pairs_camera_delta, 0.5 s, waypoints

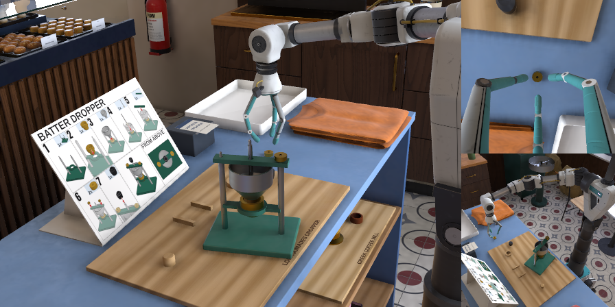R 111 -47 1713, 5 90 43, -59 -32 74, 48, tips 0 -30 200, 26 15 199, -27 16 199. Base. Camera 765, -5 -90 -43

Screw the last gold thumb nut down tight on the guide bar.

position x=+2 y=+42 z=+20 grip=+1 thumb thumb_x=+0 thumb_y=+0 thumb_z=+0 index index_x=+0 index_y=+0 index_z=+0 middle middle_x=+0 middle_y=+0 middle_z=+0 | base forward=+0 left=+0 turn_left=+0.0
